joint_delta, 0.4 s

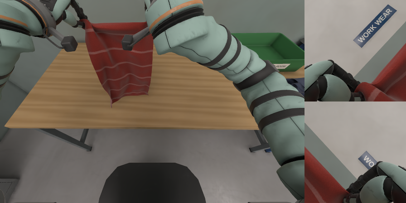R joints 84 29 -41 121 58 -129 107, 517 7 390, 66 10 -74, 73 11 67, 0, tips 14 31 106, 18 42 106, 5 41 106. L joints 58 60 -13 135 64 -102 84, 516 195 388, 67 -10 -74, -73 10 -67, 0, tips 14 -31 105, 19 -42 106, 5 -42 105. Torso joints 225. Base. Head 0 48. Camera 147 1 536, 55 0 -84, 0 -100 0

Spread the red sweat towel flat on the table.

R517527507503492521489500t502531485i497481491m500490494 L535488490489488491501500t502469484i496519490m499510494 T499 B500500500 E500500
